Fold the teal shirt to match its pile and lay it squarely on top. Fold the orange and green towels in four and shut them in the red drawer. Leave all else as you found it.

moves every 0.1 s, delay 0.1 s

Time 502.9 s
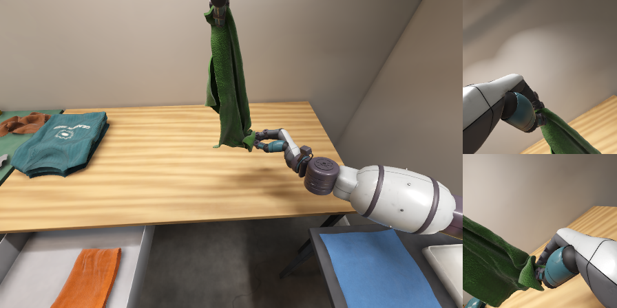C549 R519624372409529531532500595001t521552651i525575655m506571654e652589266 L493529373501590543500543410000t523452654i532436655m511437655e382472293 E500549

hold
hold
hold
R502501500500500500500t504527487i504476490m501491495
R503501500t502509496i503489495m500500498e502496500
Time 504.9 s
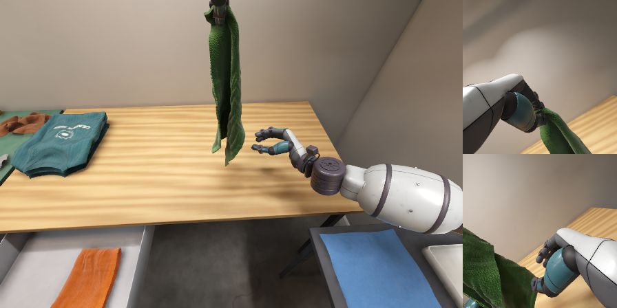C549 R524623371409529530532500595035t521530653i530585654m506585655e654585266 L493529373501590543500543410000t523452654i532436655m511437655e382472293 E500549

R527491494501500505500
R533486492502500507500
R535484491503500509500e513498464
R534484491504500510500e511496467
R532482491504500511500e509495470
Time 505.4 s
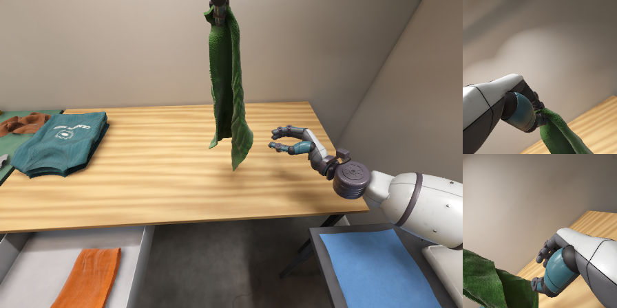C549 R539616367407517532532500595035t521530653i530585654m506585655e660583252 L493528373501590543500543410000t523452654i532436655m511437655e381472293 E500549

R529480491504500511500
R523484492503500510500
R517486494502500508500
R508491497
R502497499501500502500
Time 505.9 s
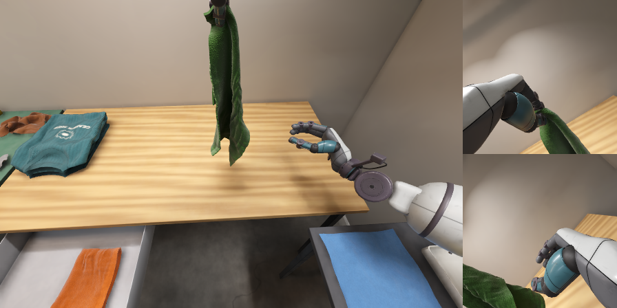C549 R552607364405501532532501595035t521530653i530585654m506585655e664580239 L493529374501590543500543410000t523452654i532436655m511437655e381472294 E500549

hold
hold
hold
hold
hold
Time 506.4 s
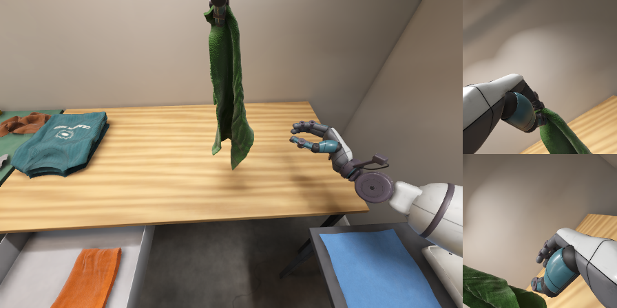C549 R552607363405499532532500595035t521530653i530585654m506585655e664580238 L493529374501590543500543410000t523452654i532436655m511437655e382472293 E500549

hold
hold
hold
hold
hold
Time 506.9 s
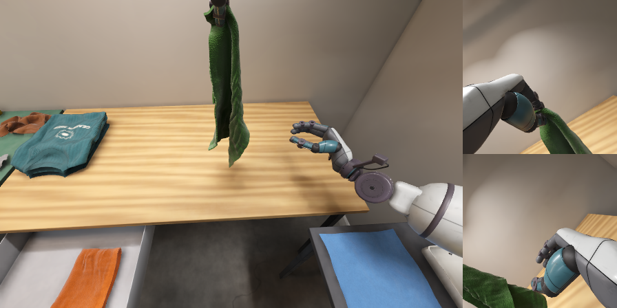C549 R552607363405499532532500595035t521530653i530585654m506585655e664580238 L493529374501590543500543410000t523452654i532436655m511437655e382472293 E500549

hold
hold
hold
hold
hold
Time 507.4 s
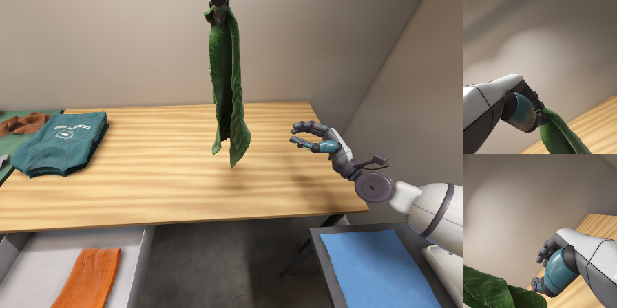C549 R552607363405499532532500595035t521530653i530585654m506585655e664580238 L493529374501590543500543410000t523452654i532436655m511437655e382472293 E500549

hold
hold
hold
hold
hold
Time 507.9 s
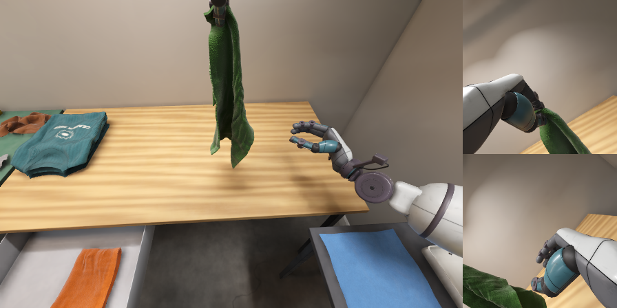C549 R552607363405499532532500595035t521530653i530585654m506585655e664580238 L493529374501590543500543410000t523452654i532436655m511437655e382472293 E500549

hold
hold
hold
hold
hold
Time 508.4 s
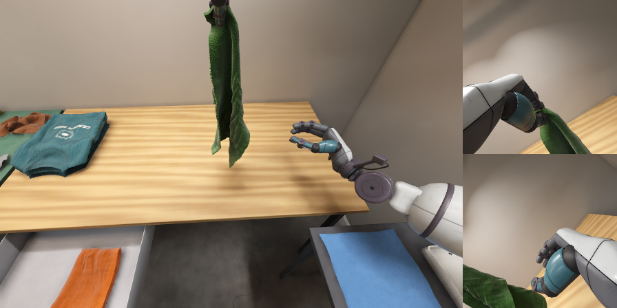C549 R552607363405499532532500595035t521530653i530585654m506585655e664580238 L493529374501590543500543410000t523452654i532436655m511437655e382472293 E500549

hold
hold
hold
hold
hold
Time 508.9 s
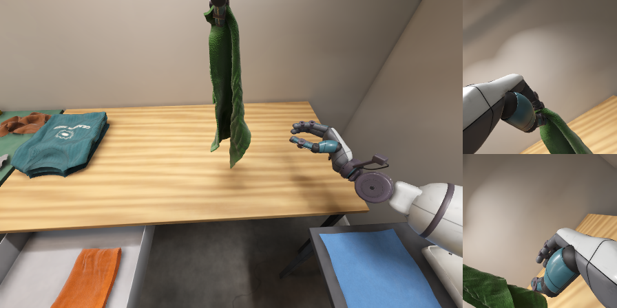C549 R552607363405499532532500595035t521530653i530585654m506585655e664580238 L493529374501590543500543410000t523452654i532436655m511437655e382472293 E500549

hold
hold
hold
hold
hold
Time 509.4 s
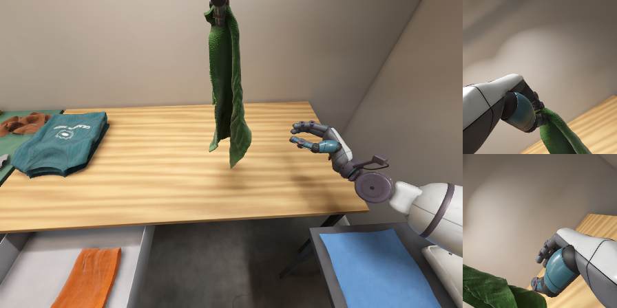C549 R552607363405499532532500595035t521530653i530585654m506585655e664580238 L493529374501590543500543410000t523452654i532436655m511437655e382472293 E500549

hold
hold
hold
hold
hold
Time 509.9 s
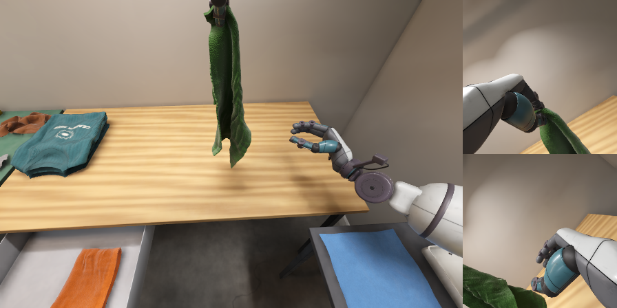C549 R552607363405499532532500595035t521530653i530585654m506585655e664580238 L493529374501590543500543410000t523452654i532436655m511437655e382472293 E500549

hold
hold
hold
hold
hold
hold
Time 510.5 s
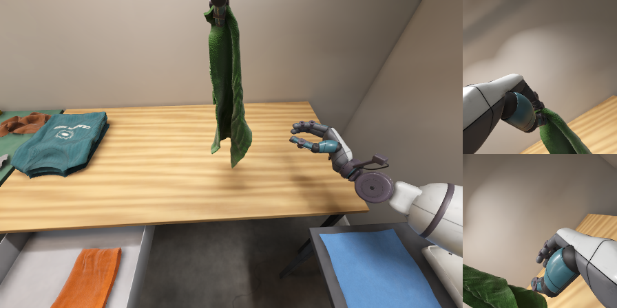C549 R552607363405499532532500595035t521530653i530585654m506585655e664580238 L493529374501590543500543410000t523452654i532436655m511437655e382472293 E500549

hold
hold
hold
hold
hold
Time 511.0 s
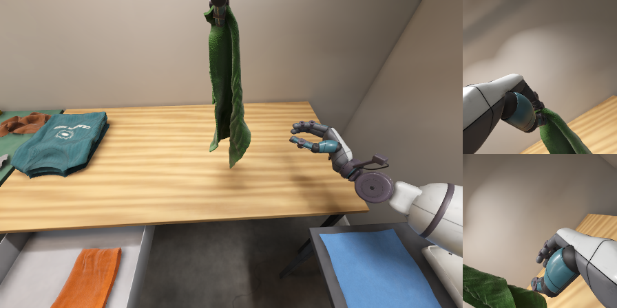C549 R552607363405499532532500595035t521530653i530585654m506585655e664580238 L493529374501590543500543410000t523452654i532436655m511437655e382472293 E500549

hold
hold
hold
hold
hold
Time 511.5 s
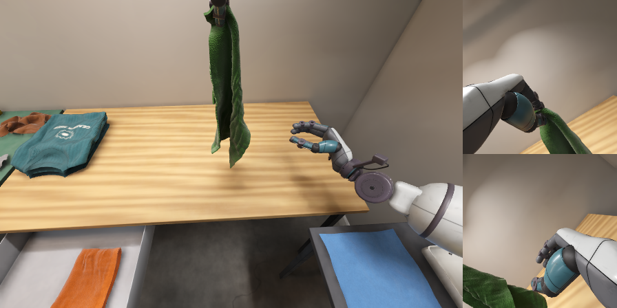C549 R552607363405499532532500595035t521530653i530585654m506585655e664580238 L493529374501590543500543410000t523452654i532436655m511437655e382472293 E500549

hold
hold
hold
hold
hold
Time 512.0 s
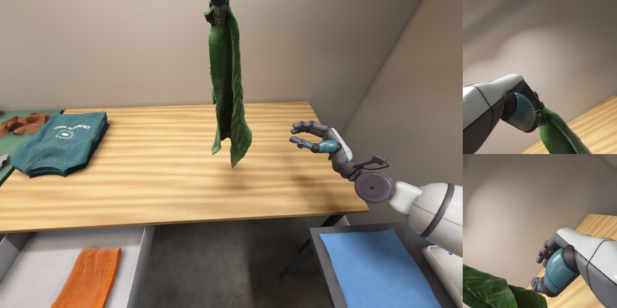C549 R552607363405499532532500595035t521530653i530585654m506585655e664580238 L493529374501590543500543410000t523452654i532436655m511437655e382472293 E500549

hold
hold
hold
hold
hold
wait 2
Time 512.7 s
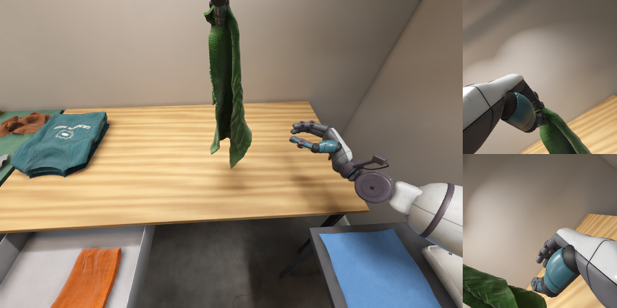C549 R552607363405499532532500595035t521530653i530585654m506585655e664580238 L493529374501590543500543410000t523452654i532436655m511437655e382472293 E500549

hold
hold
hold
L500500499500503500500
L500500498499507501500
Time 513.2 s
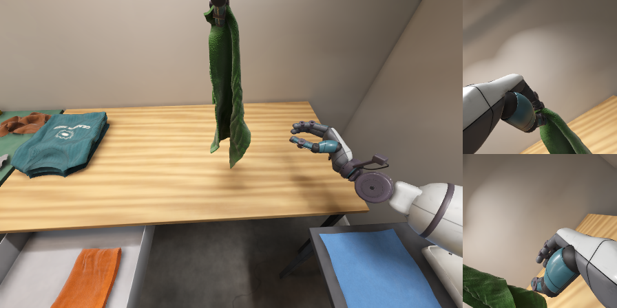C549 R552607363405499532532500595035t521530653i530585654m506585655e664580238 L493529374501590543500543410000t523452654i532436655m511437655e382472293 E500549

L499501498498512501500
L499501497498515501500e478513491
L498502496497517501500
L499501496497518501500
L499501497497517501500
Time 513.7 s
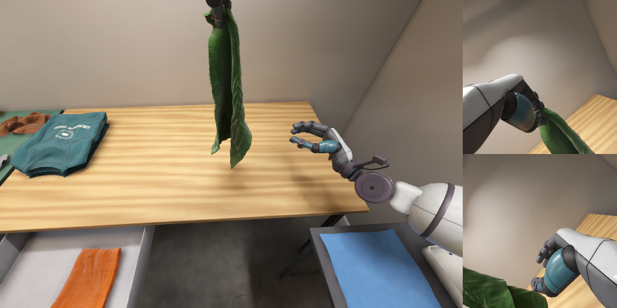C549 R552607363405499532532500595035t521530653i530585654m506585655e664580238 L493529372508592539479540411000t523452654i532436655m511437656e373478290 E500549

L499502497497517501500e483512491
L500502497497517501500
L500501496497517501500
L499502496497517501500
L499501497497518501500
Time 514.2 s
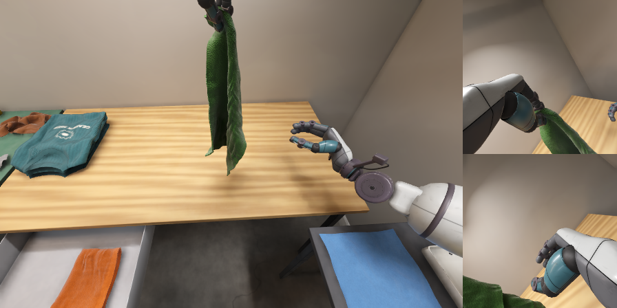C549 R552607363405499532532500595035t521530653i530585654m506585655e664580238 L494530370516594531451535420000t523452654i532436655m511437656e364484286 E500549

L499501497496518501500e493510499
L499501498496517501500
L500501497497517501500
L500502497498517502500
L499502497499517503500
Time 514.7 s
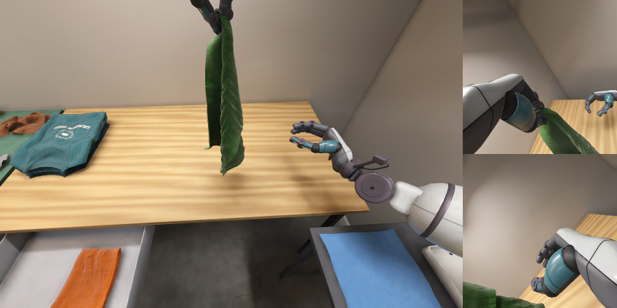C549 R552607363405499532532500595035t521530653i530585654m506585655e664580238 L493531368522596520428529437000t523451654i532436655m511437656e361491287 E500549

L500502497499517503500e500516511
L500502496498517503500
L501501496498517503500
L501501496499517502500
L500501497499517503500e506513514
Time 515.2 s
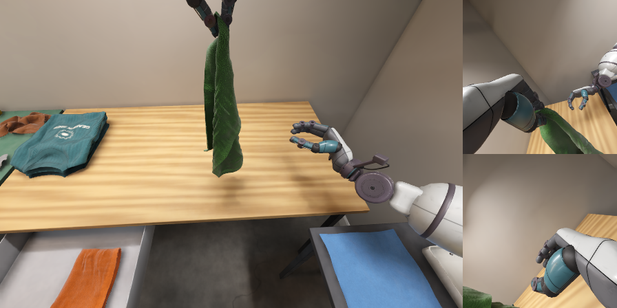C549 R552607363405499532532500595035t521530653i530585654m506585655e664580238 L493531365521597511411524462000t523451654i532436655m511437656e361499293 E500549

L500502497498517503500
L501501497498517503500
L501503497499517503500e512508516
L500501497499517503500
L500501496499517504500
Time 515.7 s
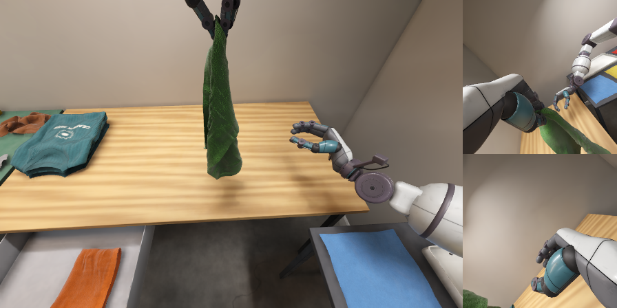C549 R552607363405499532532500595035t521530653i530585654m506585655e664580238 L494532363519598504402519491000t523451654i532436655m511437656e365506301 E500549

L500502497499517504500
L501502497499517504500e516502515
L501502497500517503500
L501501496501517503500
L501502497501516504500
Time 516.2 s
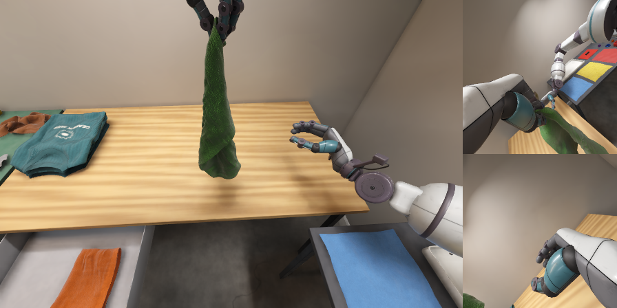C549 R552607363405499532532500595035t521530653i530585654m506585655e664580238 L494533361514599498404514522000t522451654i532436655m511437656e373508309 E500549

L501502497501516504500e517497512
L501501497502517504500
L501502496502517503500
L501502496501517503500
L500502497501517504500
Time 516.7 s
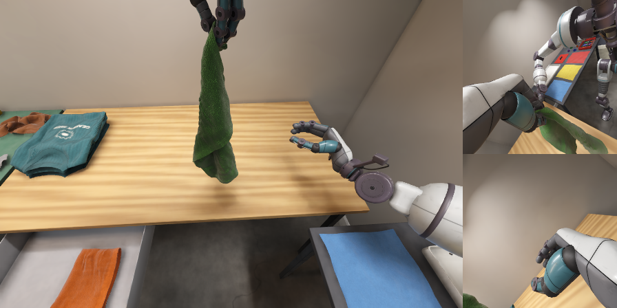C549 R552607363405499532532500595035t521530653i530585654m506585655e664580238 L494534359508600498414507551000t522451654i532437655m511437656e381509315 E500549

L500501497501516504500e518496510
L501501496501516504500
L501501496502516503500
L501502497501514503500
L500501498501510502500
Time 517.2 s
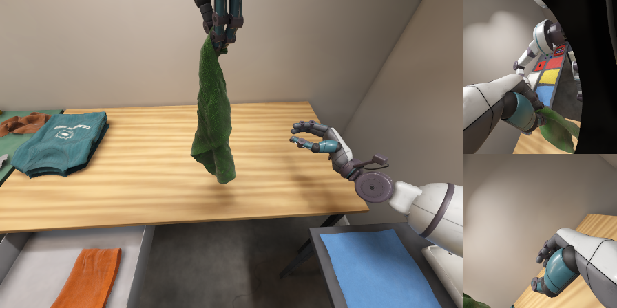C549 R552607363405499532532500595035t521530653i530585654m506585655e664580238 L494535357502600500434502575000t522451654i532437655m511437656e389509321 E500549

hold
L500500500500501501500
hold
hold
hold
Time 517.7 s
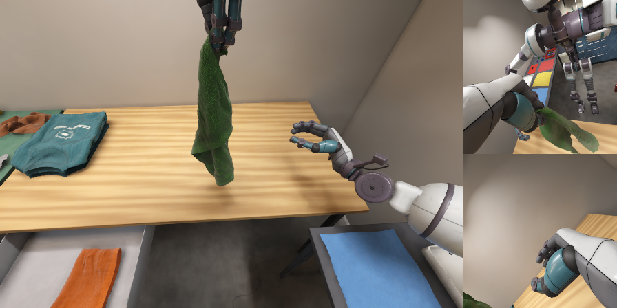C549 R552607363405499532532500595035t521530653i530585654m506585655e664580238 L494536357500600500440500580000t522451653i532437655m511437656e392509322 E500549

L500500500
hold
L500500500500501500500
Le500497499
hold
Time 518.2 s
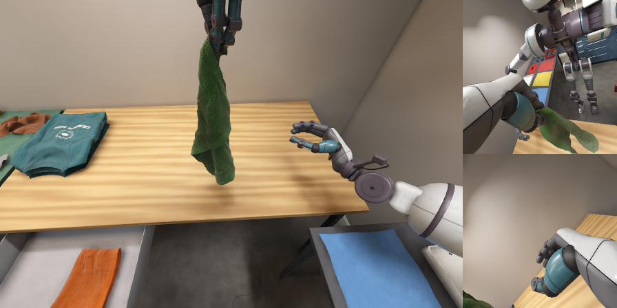C549 R552607363405499532532500595035t521530653i530585654m506585655e664580238 L494536357500600500441500580000t522451653i532437655m511437656e392509322 E500549

hold
hold
hold
hold
hold
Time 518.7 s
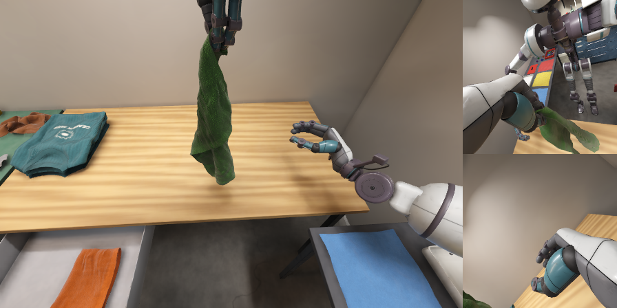C549 R552607363405499532532500595035t521530653i530585654m506585655e664580238 L494536357500600500441500581000t522451653i532437655m511437656e392508322 E500549

hold
hold
hold
hold
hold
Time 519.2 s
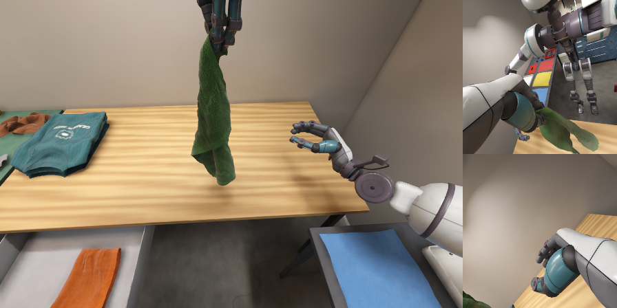C549 R552607363405499532532500595035t521530653i530585654m506585655e664580238 L494536357500600500441500581000t522451653i532437655m511437656e392508322 E500549

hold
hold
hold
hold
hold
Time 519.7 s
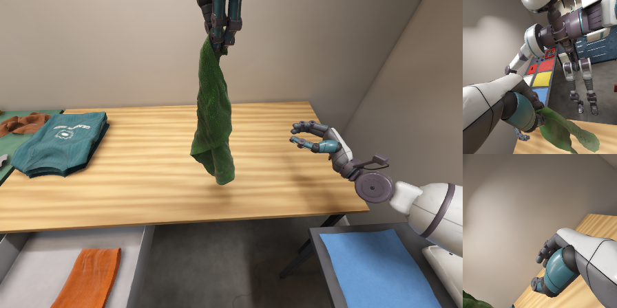C549 R552607363405499532532500595035t521530653i530585654m506585655e664580238 L494536357500600500441500581000t522451653i532437655m511437656e392508322 E500549

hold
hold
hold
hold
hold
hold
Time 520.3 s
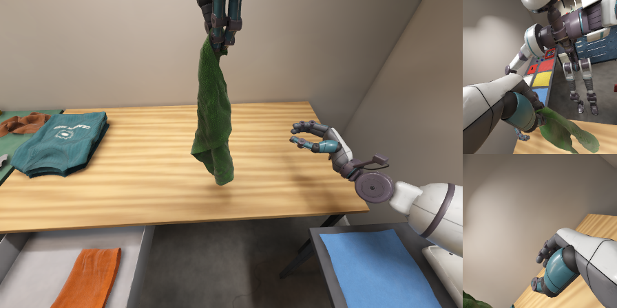C549 R552607363405499532532500595035t521530653i530585654m506585655e664580238 L494536357500600500441500581000t522451653i532437655m511437656e392508322 E500549

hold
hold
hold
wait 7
L499500499502500498500
L499500499504500495500
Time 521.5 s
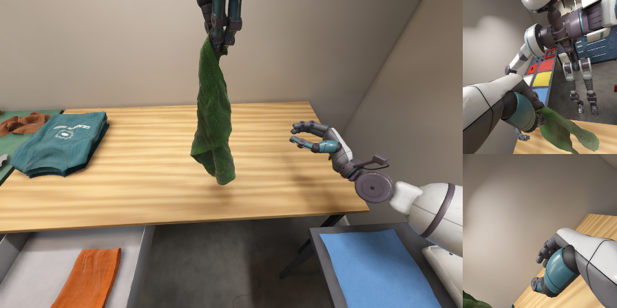C549 R552607363405499532532500595035t521530653i530585654m506585655e664580238 L494536357500600500441500581000t522451653i532437655m511437656e392508322 E500549

L497500499506500492500
L497500500507500490500
L497500500508500488500
L497501500508501488500e477510488
L497500499509501488500
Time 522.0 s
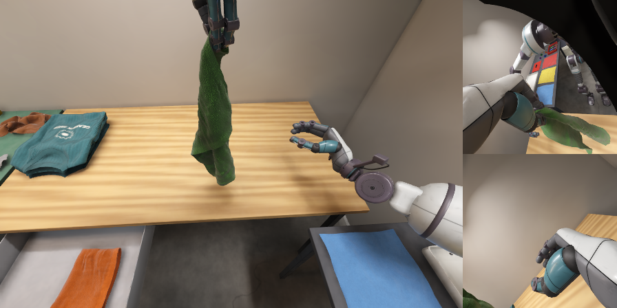C549 R552607363405499532532500595035t521530653i530585654m506585655e664580238 L494536357515598511440500580000t522451653i532437655m511437656e384513318 E500549

L498500499509500488500
L498502499508500488500
L498501500508500489500
L498501500508501489500
L498501500508501488500
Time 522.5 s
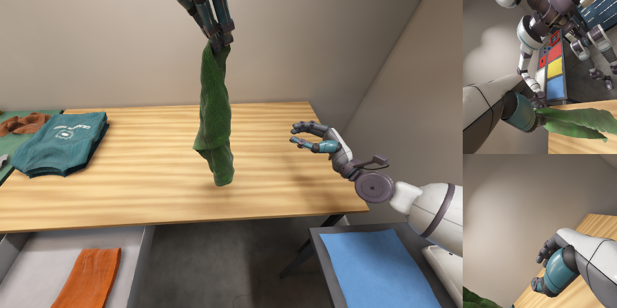C549 R552607363405499532532500595035t521530653i530585654m506585655e664580238 L493536358535590526440499580000t522451653i532437655m511437656e372520312 E500549

L498502500508500488500e479517485
L498502500508500488500
L498501499509500488500
L498502500509500489500
L498502500508501489500
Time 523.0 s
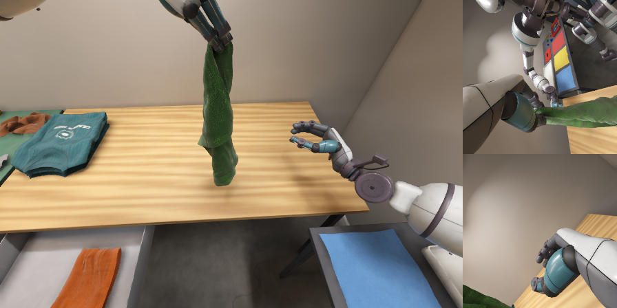C549 R552607363405499532532500595035t521530653i530585654m506585655e664580238 L493536358553575539441500580000t522451653i532437655m511437656e362529305 E500549

L499503500508501489500e485517486
L499502500507500490500
L499501500505500493500
L500501500502500496500
L500500500
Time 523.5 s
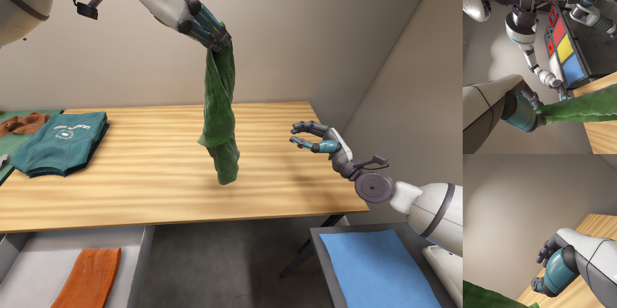C549 R552607363405499532532500595035t521530653i530585654m506585655e664580238 L493536359565559548441499581000t522451654i532437655m511437656e356537299 E500549

hold
L500500500
hold
hold
hold
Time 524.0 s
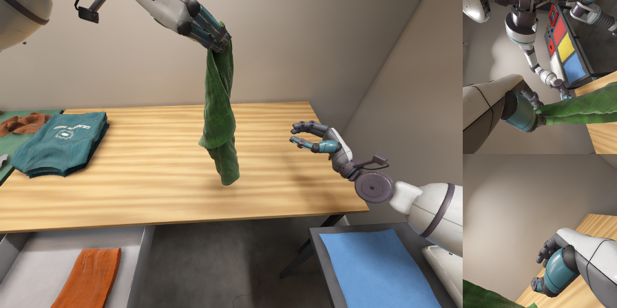C549 R552607363405499532532500595035t521530653i530585654m506585655e664580238 L493536359565558548441500581000t522451654i532437655m511437656e355537298 E500549

hold
hold
hold
hold
hold
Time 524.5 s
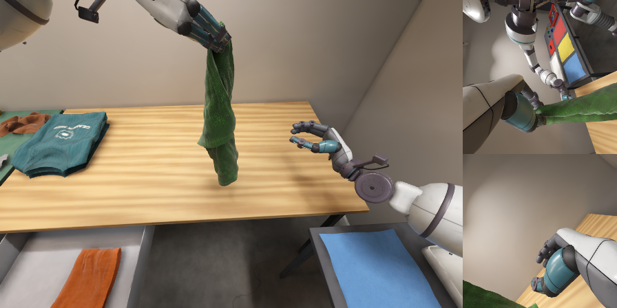C549 R552607363405499532532500595035t521530653i530585654m506585655e664580238 L493536359565558548441500581000t522451654i532437655m511437656e355537298 E500549

hold
hold
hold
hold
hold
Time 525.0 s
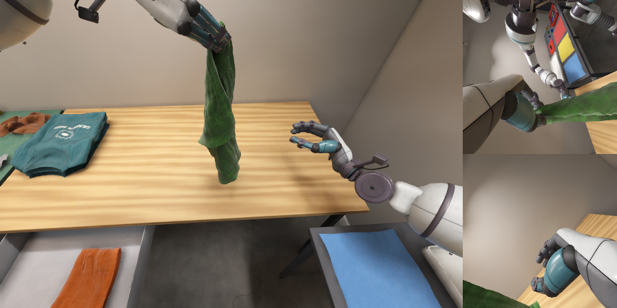C549 R552607363405499532532500595035t521530653i530585654m506585655e664580238 L493536359565558548441500581000t522451654i532437655m511437656e355537298 E500549

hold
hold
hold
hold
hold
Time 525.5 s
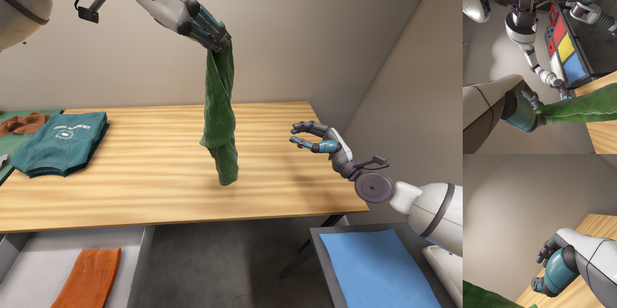C549 R552607363405499532532500595035t521530653i530585654m506585655e664580238 L493536359565558548441500581000t522451654i532437655m511437656e355537298 E500549

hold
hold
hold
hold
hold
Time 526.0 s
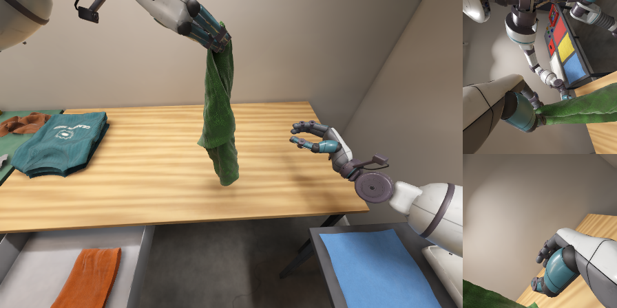C549 R552607363405499532532500595035t521530653i530585654m506585655e664580238 L493536359565558548441500581000t522451654i532437655m511437656e355537298 E500549

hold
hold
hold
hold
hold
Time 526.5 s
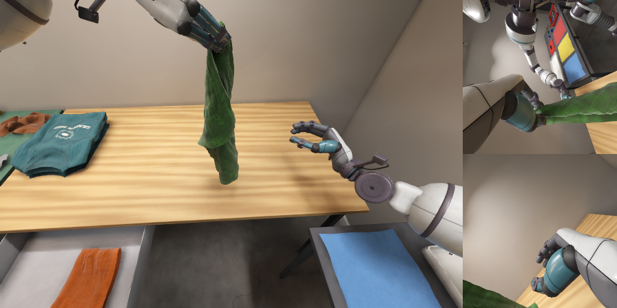C549 R552607363405499532532500595035t521530653i530585654m506585655e664580238 L493536359565558548441500581000t522451654i532437655m511437656e355537298 E500549

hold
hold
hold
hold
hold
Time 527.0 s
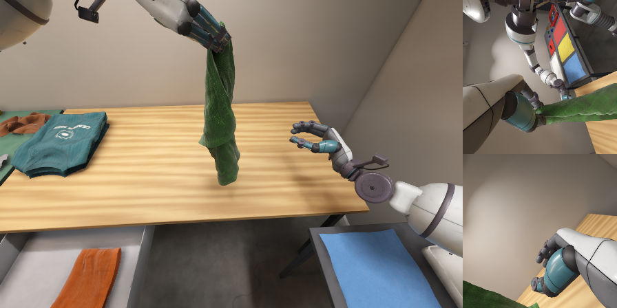C549 R552607363405499532532500595035t521530653i530585654m506585655e664580238 L493536359565558548441500581000t522451654i532437655m511437656e355537298 E500549

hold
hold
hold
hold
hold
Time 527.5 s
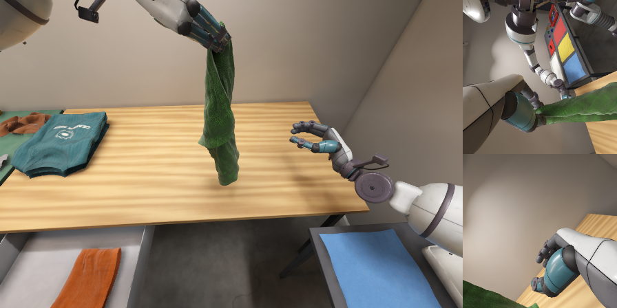C549 R552607363405499532532500595035t521530653i530585654m506585655e664580238 L493536359565558548441500581000t522451654i532437655m511437656e355537298 E500549

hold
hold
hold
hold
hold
